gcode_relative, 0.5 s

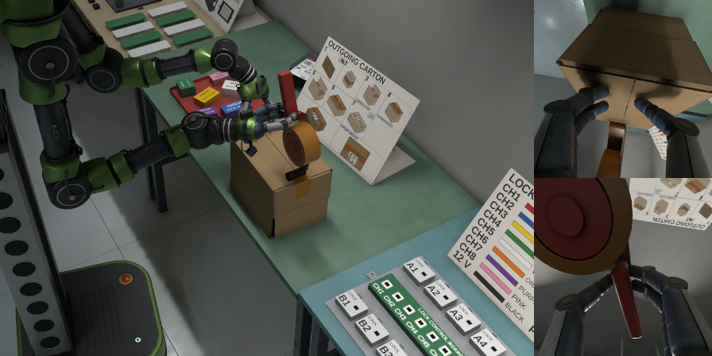R 632 -197 389, 98 22 -1, -21 95 -24, 16, tips 0 -18 145, 12 14 145, -12 17 146. L 610 -29 212, 2 -57 -82, 97 20 -12, 34, tips 0 24 144, 12 -27 145, -12 -27 146. Base. Camera 155 -1530 1513, 22 69 -69, 96 -29 1

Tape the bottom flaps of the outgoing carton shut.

T1 G91 G1 X-10.5 Y52.6 Z-0.5 A0.0 B0.0 C0.0 S1.1
T1 M100 (thumb) 0.0 1.3 -1.1
T1 M100 (index) 0.0 0.4 1.0
T2 G91 G1 X1.4 Y12.8 Z15.1 A0.0 B0.0 C0.0 S38.1
